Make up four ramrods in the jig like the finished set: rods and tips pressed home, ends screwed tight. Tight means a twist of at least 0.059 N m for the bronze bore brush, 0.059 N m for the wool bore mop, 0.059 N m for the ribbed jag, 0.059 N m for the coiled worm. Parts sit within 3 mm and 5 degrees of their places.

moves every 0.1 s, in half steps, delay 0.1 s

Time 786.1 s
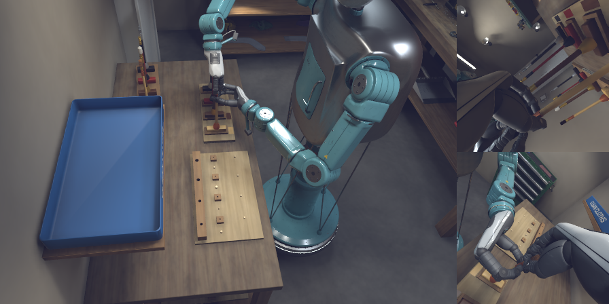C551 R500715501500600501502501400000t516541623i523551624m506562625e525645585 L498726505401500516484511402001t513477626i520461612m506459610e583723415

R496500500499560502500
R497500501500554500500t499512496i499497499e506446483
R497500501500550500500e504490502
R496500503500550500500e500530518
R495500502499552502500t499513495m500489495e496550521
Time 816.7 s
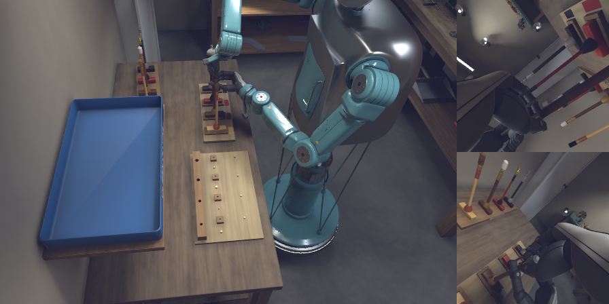C551 R496715521500600500464500593008t516535624i524555625m506560625e518642563 L496726527401500516484511402005t511480626i520461613m505459613e579724435

Rt499508497i499497499m500494497
Rt500503499i500499499m500498499
R502498501t501500500i500501500m500501500
Rt500499500i500502500m500502500
Rt500499500i500502500m500502500
R500500500t499498500i500503500m500503500
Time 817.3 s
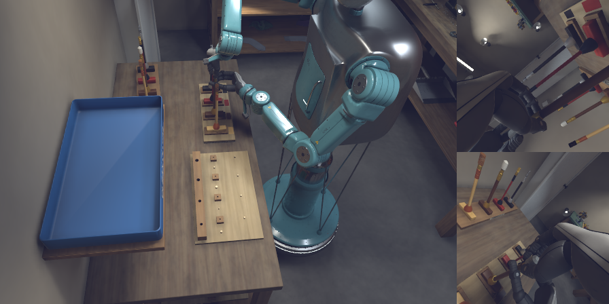C551 R496714521500600500464500593012t516532624i524557625m506562625e518642563 L496726527401500516484511402005t511480626i520461613m505459613e579724435

Rt499496500i500507500m500504500
Rt499495500i500508500m500503500
R500500500
Rt500499500
R500500500500490500500t500501500
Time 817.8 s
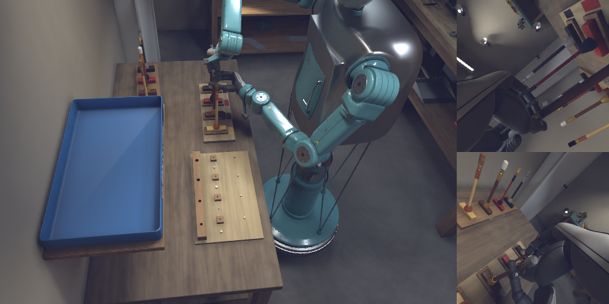C551 R496714521500600500464500593023t515527624i524565625m507566625e518642563 L496726526401500516484511402005t512480626i520461613m505459613e579724435

R500500500500450500500
R500500500500410500500e514474552
R502500501498390499500
R502500501498388499500e530480587
R502500501500388500500
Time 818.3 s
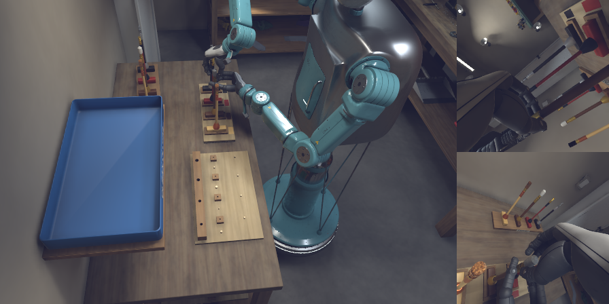C551 R496715521500600500414500551023t515528624i524566625m507566625e521638573 L496726526401500516484511402005t512480626i520461613m505459613e579724435

R502498501500388500500e548490600
R501500503498388499500e555492595
R501500503498390499500
R501500503498398499500e543488553
R500500500498406499500e526460515
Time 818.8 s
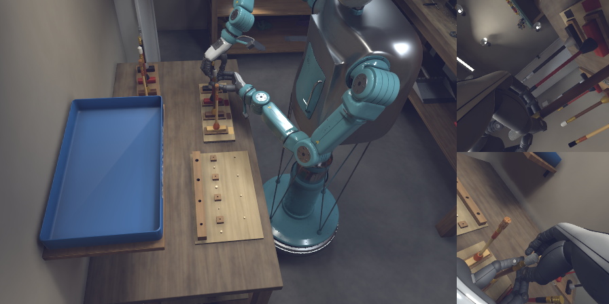C551 R497715522500600501412501452023t515528624i524566625m507566625e533636597 L496726527401500516484511402005t512480626i520461613m505459613e579724435

R498500499498424499500
R496498500497444501500
R495496502499458502500e498478486
R496498500499462502500
R500500500500462500500e499558529
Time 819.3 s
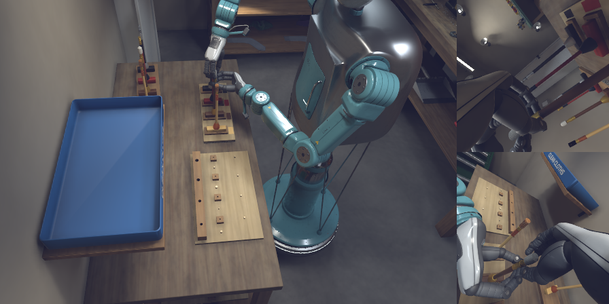C551 R496714522500600500452500412023t515528624i524566625m507566625e536626596 L496726526401500516484511402005t512480626i520461613m505459613e579724435

R500502500500458500500
R499502502500444500500e492584521
R500500500500426500500e485588504
R501500503500412500500
R500500500500400500500
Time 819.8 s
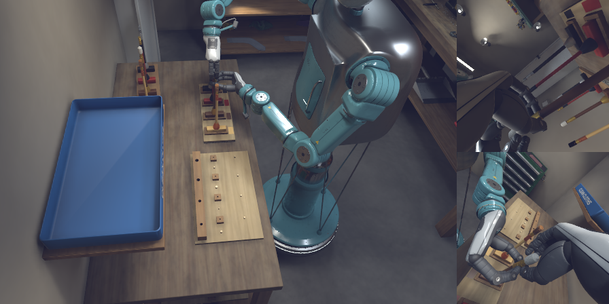C551 R496715522500600500503500400023t515528624i524566625m507566625e535645601 L496726527401500516484511402005t512480626i520461613m505459613e579724435

R499498497500390500500
R499500497500388500500e448516411
R498500499500386500500
R498500499501386503500e460502402
R500502500501386503500e468490403
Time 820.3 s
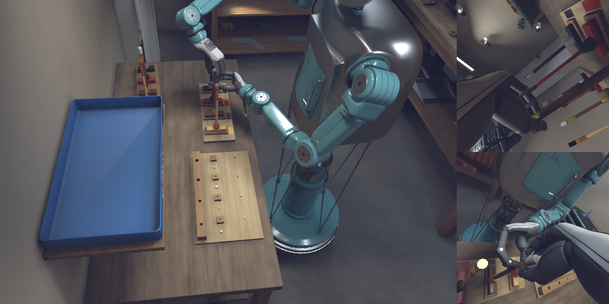C551 R496714522501600499586499449023t515528624i524566625m507566625e523653582 L496726526401500516484511402005t512480626i520461613m505459613e579724435

R498500499504386502500
R498498499504400502500e487488428
R499500502504442502500
hold
hold
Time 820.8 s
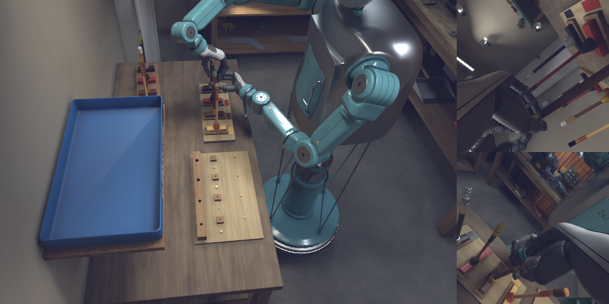C551 R496714522501600500597499524023t515528624i524566625m507566625e517651563 L496726526401500516484511402005t512480626i520461613m505459613e579724435

hold
Rt500504500i499498501m500496500
Rt500505500i499496501m500495500
Ri500496500m500495500
Rt500504500i500494500m500494500
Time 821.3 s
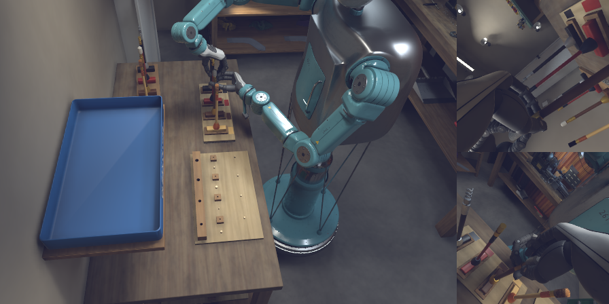C551 R496715522500600500597500524016t515532624i524563626m507562626e517651562 L496726526401500516484511402005t512480626i520461613m505459613e579724435

Rt500504500i500494500m500499500
Rt500499500i500494500m500500499
Ri500493500
Ri500493499
Rt500505499i499497499m500497499
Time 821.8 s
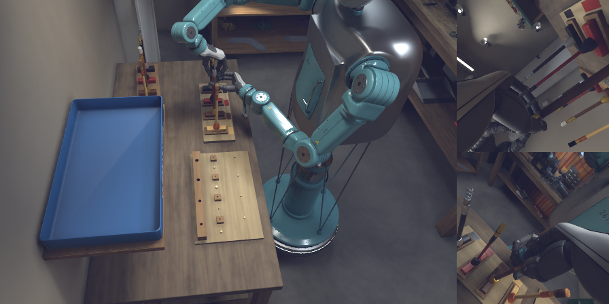C551 R496714522500600500597500524012t515532625i524555626m507562625e517651562 L496726526401500516484511402005t512480626i520461613m505460613e579724435

Rt500510498i499497498m500495499
R500500500500514500500
R500500500500554500500t501510497i499496498m499495498
R500502500499592502500t501511496i498495497m499494497e512502562
R501500503499610502500m499493497
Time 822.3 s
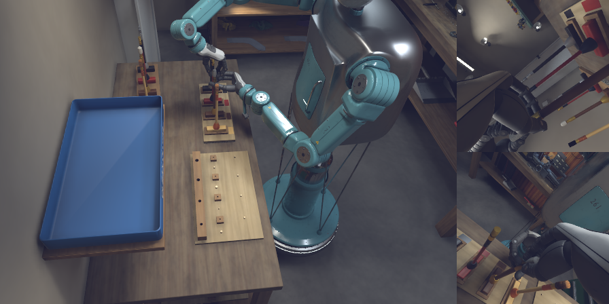C551 R496715522500600501600500498008t515535624i524554625m506561625e518652565 L496726526401500516484511402005t512480626i520461613m505460613e579724435

R502500501498614499500t501512496i499494498m500492497e530496596
R500500500498614499500t502514496i499493498
R500498500500614500500t502515495m500491496e545490594
R500500500499614502500i498493497e552478589
R500500500499610502500i498492497m499489495
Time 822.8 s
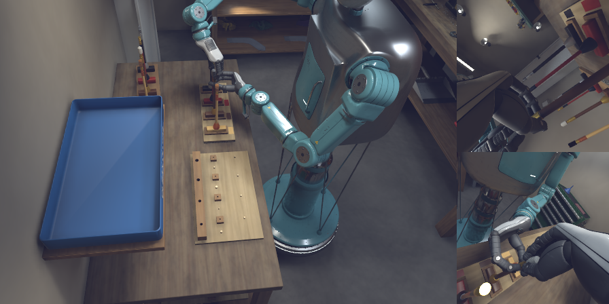C551 R496715522500600501549501413007t515536624i524554625m507561626e526650589 L496726526401500516484511402005t512480626i520461613m505460613e579724435

R499500502499600502500
R499500502499592502500e537452534
R498500499499580502500e521434511 Lt503478496i500501498
R500500500497564501500 Lt502478496i500502497
R500500500499554502500e507458495 Li500502496
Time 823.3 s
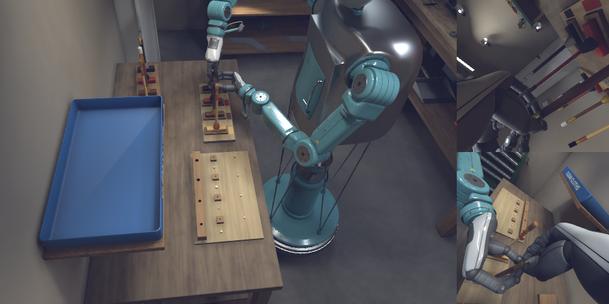C551 R497715522500600501467501406006t515536624i524553625m506561625e536639601 L496726527401500516484511402005t512480626i520460613m505459613e579724435

R502500501500552500500e506494505 Lt501479496i500505495
R500502500500556500500e504532515 Li499508494m497509494
R500502500500570500500t501512496i498495498e498562517 Li499510493
R497500501500584500500t501514495i498494497e490568502
R495500502499596502500
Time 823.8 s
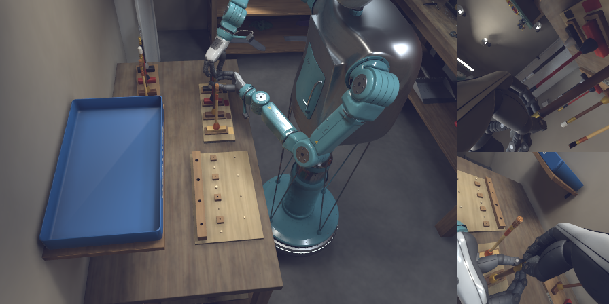C551 R497715522501600500422501437006t515536624i524553625m506561625e537641603 L496726527401500516484511402005t512480626i520460612m505459614e578724435

R497500501501606503500 Lt503479496i500503499
R498500499502612501500i498494498e442512419 Li500504499
R498500499502614501500e441502403 Li500506498
R497500501502614501500e449498401 Lt503480496i499508495
R499500502502614501500e459502399 Li499509492
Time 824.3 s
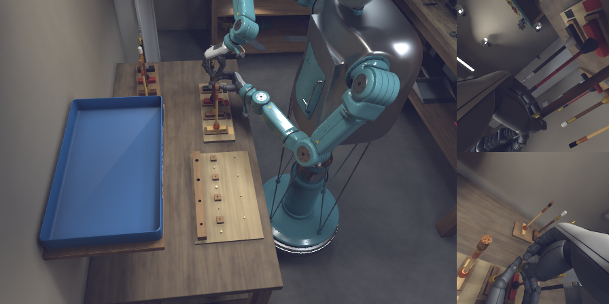C551 R496715521501600500405501531006t515536624i524553625m506561625e525648587 L496726527401500516484511402005t512479626i520460614m505458614e579724435

R501502503502612501500e470484404
R502502501502610501500t502511497i499496499e481456405
R500498500502580501500t503510497i500498499m499490495e491458433
R500498500502536501500t505510497
R501500503500508500500t505512497
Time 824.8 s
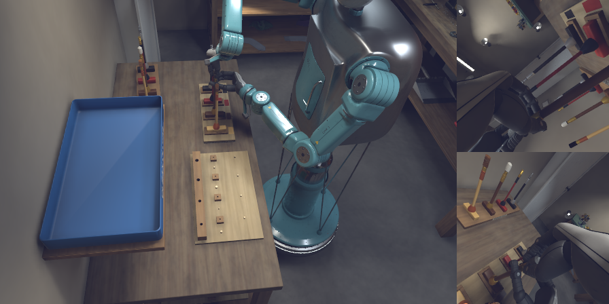C551 R496715521500600500463500593007t512535624i523551624m506561625e518642564 L496726527401500516484511402005t512480626i520462612m505460613e579724435

Rt506514496m499489495
Rm500490496
Rt502506498m500495498
R501498503t500499500i499500500m500501500
Rt500499500i500501500
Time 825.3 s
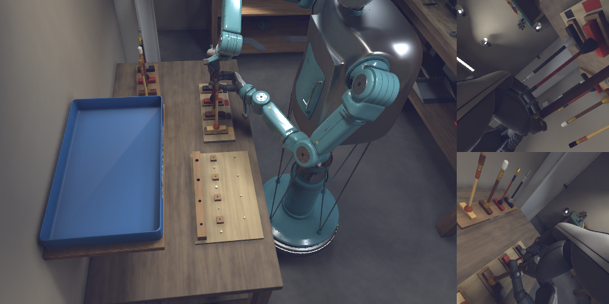C551 R496715521500600500464500593007t513534624i524551624m506561625e518641563 L496726527401500516484511402005t512480626i520462612m505460613e579724435

Rt500498500i500502500m500502500
R500498500t500498500i500503500m500502500
Rt500497500i500505500m500504500
R500496500t502491500i502517501m500509500
R500492500t503490500i501520500
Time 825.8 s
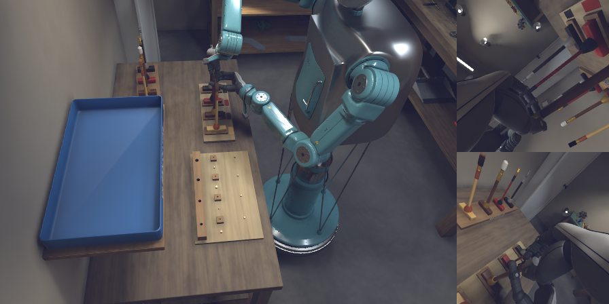C551 R496714522500600500464500593017t512529624i524556624m506565625e518641563 L496726526401500516484511402005t512480626i520462612m505460613e579724435

R500480500t503493500i500514501m500505500e504478500
R500466500t501498500i499504500m500501500e508458497
R501460498e509456496
R501462498e510460498
R500476500e507474499
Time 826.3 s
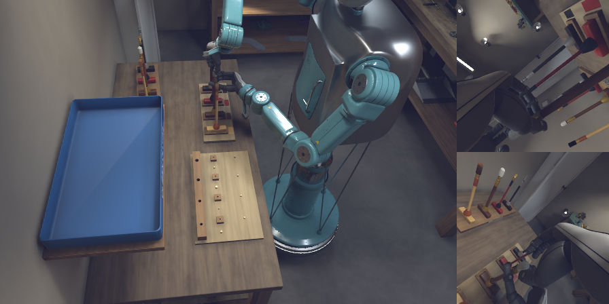C551 R496707521500600500464500593035t515522624i524572625m506572625e520634563 L496726526401500516484511402004t512481626i520462612m504460613e579724435

R500490500
hold
hold
Lt502488498i500501500m499504496
Lt502512498m500498498
Lt506521498i500501499m501496499
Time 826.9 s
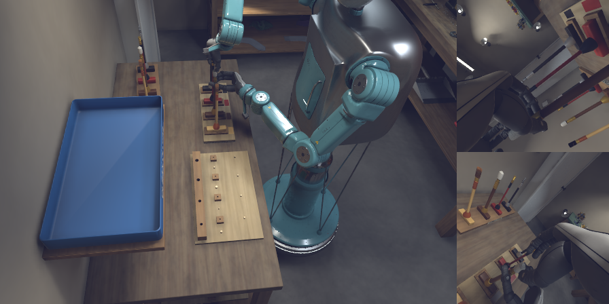C551 R496705521500600500464500593035t515522624i524572625m506572625e521631563 L496726526401500516484511402006t513481625i520461613m504460612e579724435

Lt510521499i500502498m501496499
Lt505518499i500500499m500499499
Lt498510499m500502498
Lt494504499i500499501m500503499
hold
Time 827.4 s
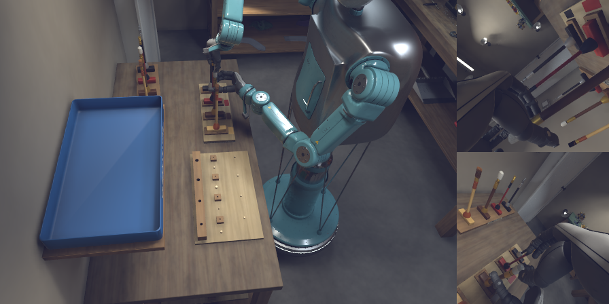C551 R496705521500600500464500593035t515522624i524572625m506572625e521631563 L496726526401500516484511402031t518507624i520463611m505458610e579724435

hold
Lm500501500
Lt499500500
hold
R499498502 L503500499
R499490502 L519500503
R500484500 L538500505
R501486498 L558500500
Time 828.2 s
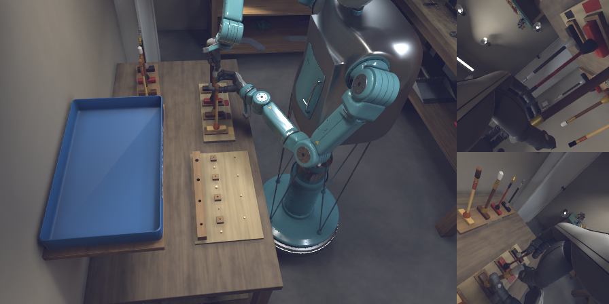C551 R496704522500600500464500593035t515522624i524572625m506572625e521630563 L498726527401500516484511402030t514506623i520462612m505460610e580724434

L569500492
L561500490t501499500
R500500500 L541500494t501498501
L521500499t501497501
hold
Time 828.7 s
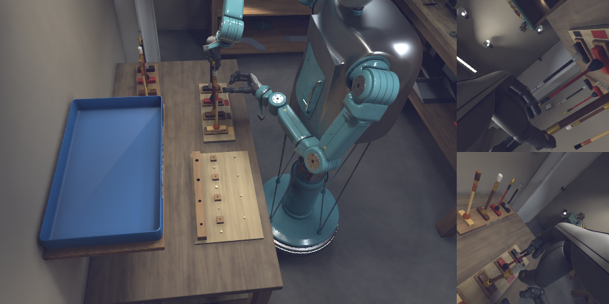C551 R496702521500600500464500593035t515522624i524572625m506572625e521630563 L512726525401500516484511402029t515506624i520462612m505460610e588726430

Lt500498500
hold
hold
B500491500
B500476500
B500461500
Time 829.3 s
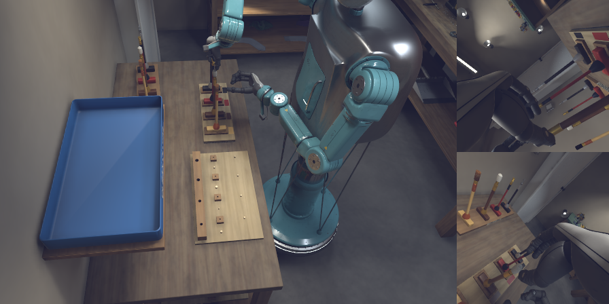C551 R496702522500600501464500593035t515522624i524572625m506572625e521630564 L513726526401500516484511402027t515503624i520462612m505460610e589727431

R499502511 B500452500
B501449500
B501454500
B500465500
B500481500
